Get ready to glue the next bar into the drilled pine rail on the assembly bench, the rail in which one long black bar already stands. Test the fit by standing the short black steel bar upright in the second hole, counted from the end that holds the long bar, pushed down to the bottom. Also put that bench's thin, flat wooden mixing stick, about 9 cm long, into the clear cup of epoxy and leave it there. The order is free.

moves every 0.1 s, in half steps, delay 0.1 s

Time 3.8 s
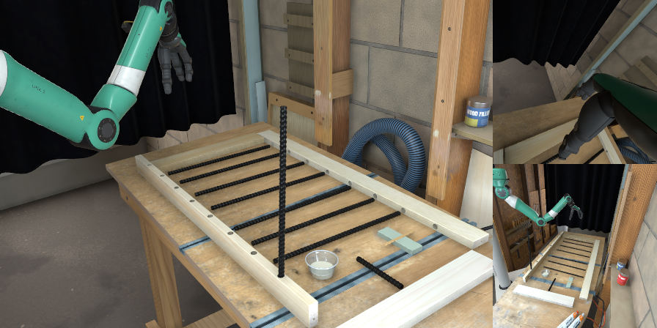C524 R440595625500600500522500598119t521486652i530630654m506630655

hold
Ri499500500m500498500
Ri497500500m500476498
Ri494500500m501446482
Ri493500499m502433454
Rm502451448
Rm502478462
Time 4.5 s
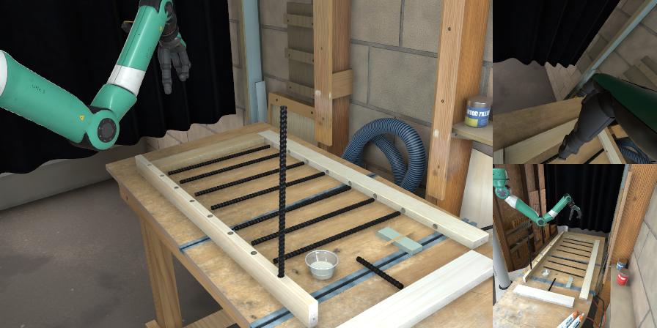C524 R440595625500600500522500598096t521486652i524628654m507576636

hold
Rm501498492
Ri499499500m500500494
R510498487500502500500t500506501i499494500
R526494466501504502500t500511501i500489500
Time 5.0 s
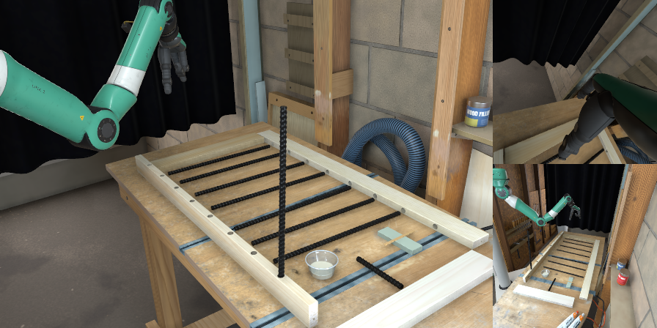C524 R440595625500600500522500597082t521486652i522623655m509554594

R542490444505506503500t500513501i500491499
R554486427505508503500t500513500
R562484415504510505500t500512500i500494499
R565486413504510505500t500512500i500490496
R564486411504510505500t500511495i501488490
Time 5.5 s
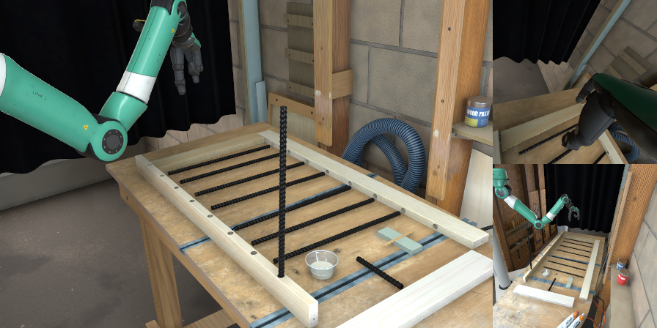C524 R454592606497600505530496595056t522506653i522609654m508555593

R563484412505510503500t501512488i502487483
R561486411505510503500t502510485i503489485
R561486411504510505500t502506488i503490491
R561486411503512503500t501508491i502490497
R560486409504512502500t501512494i501494499
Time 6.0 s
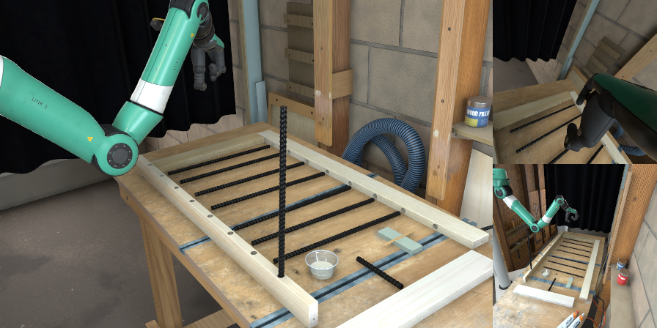C524 R471588582495599511539492592029t524522638i525589636m508555593

R558486411505510503500i500495500
R559486408504510505500i500498500
R559486408503512503500t500497500i500497499
R556486407504512502500t500501499i501491497m500500497
R556486407505510503500t500501500i499500500m500499500
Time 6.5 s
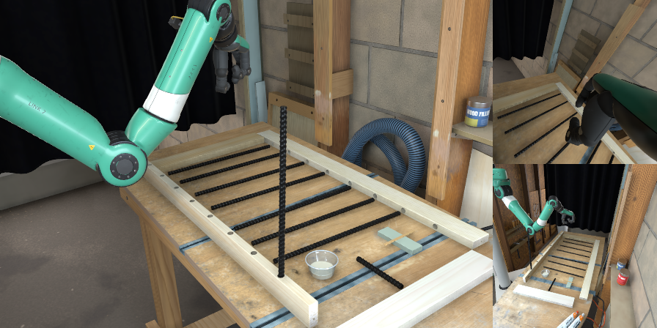C524 R485584559493599516548489587016t525532633i526582635m508555593

R555486406505510503500t500504499i500497499m500500499
R553488407503512503500t499501500i499505501m500500502
R552488406503512503500
R552488406504510502500t500500501
R551488404505510503500
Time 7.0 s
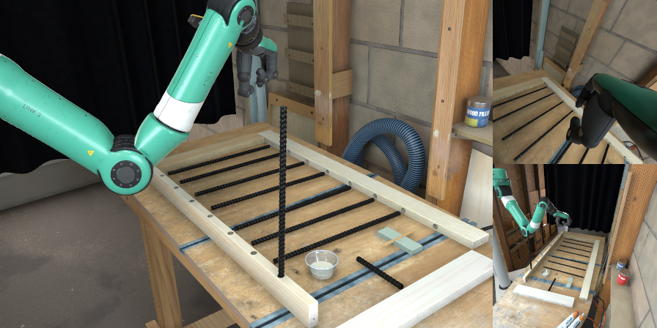C524 R502580530492597522558486580014t524534633i526582635m508554593

R549490405504512505500
R549490403503512503500
R549492403503512503500
R551494404503512503500
R549496405504512505500
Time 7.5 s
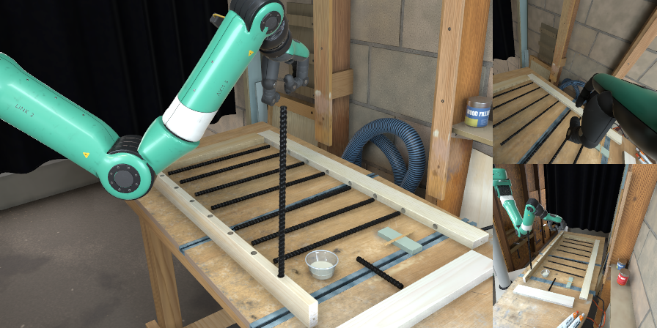C524 R514578506491596527566485574014t524534633i526582635m508554593

R551498404504512505500
R553504404504512505500
R556510407502512506500
R556518407502512506500
R556524410503514503500
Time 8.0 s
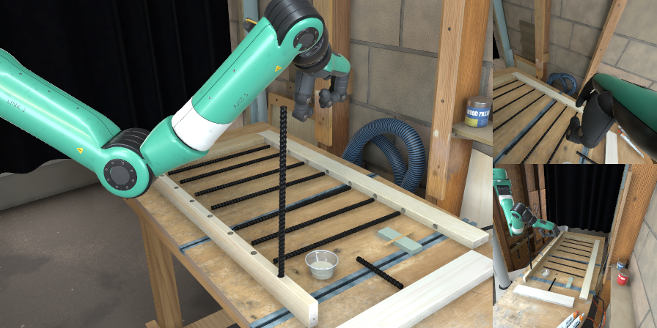C524 R530579477489594532575487565014t524534633i526582635m508554593

R555534416503514503500
R556544420501514504500
R553558426501514504500
R549570434501514502500
R545582448500516500500
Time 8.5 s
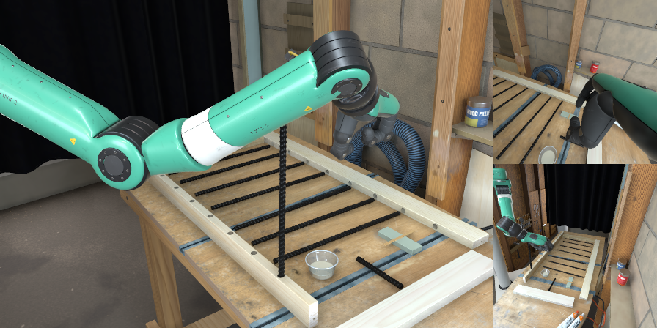C524 R545591455488592537583489555014t524534633i526582635m508554593

R539592460499516498500
R534598475497514497500
R528602487496514495500
R524606501493514495500
R519610513492514496500
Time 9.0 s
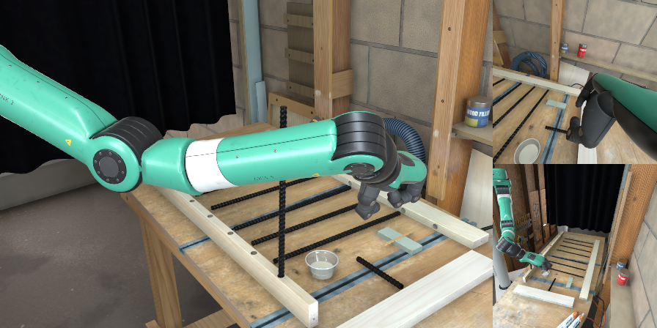C524 R555617447493592538590489543014t524534633i526582635m508554593

R515608524492512496500
R511604532492512494500
R507596533492510494500
R501586530493506495500
R501566523493504495500
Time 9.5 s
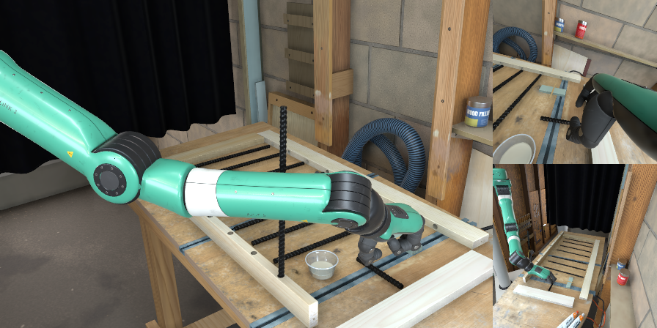C524 R558644452500595532593489534014t524534633i526582635m508554593

R500550516
R499530508
R500512503
hold
hold
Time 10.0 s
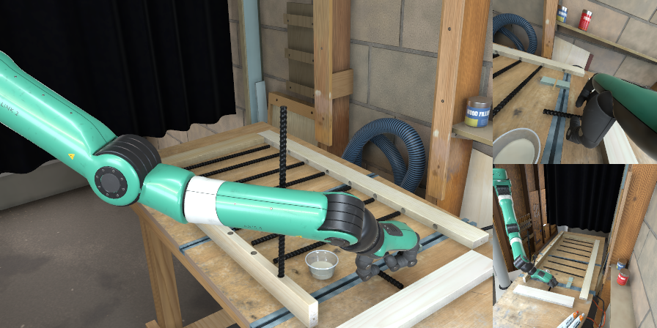C524 R559654455502595530593488533014t524534633i526582635m508554593

hold
R501502502
R503506503
R504508505
R504508502
R503510500
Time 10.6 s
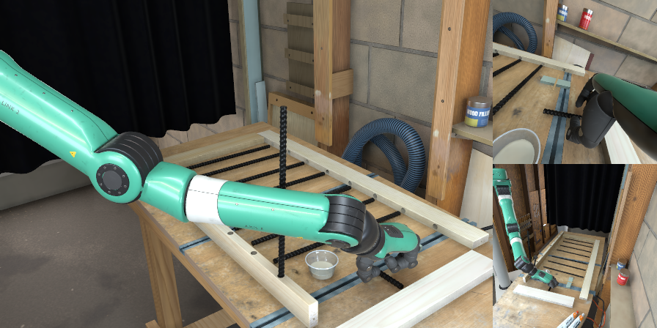C524 R559655456502595530593488534014t524534633i526582635m508554593

R500510500
R500512500
R500512500
R500510500
R500510500
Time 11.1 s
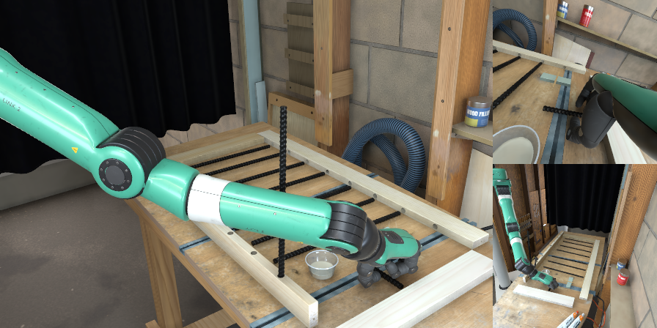C524 R559658456502595530593488533014t524534633i526582635m508554593

R500512500
R500500500
R498498501t498499501
hold
hold
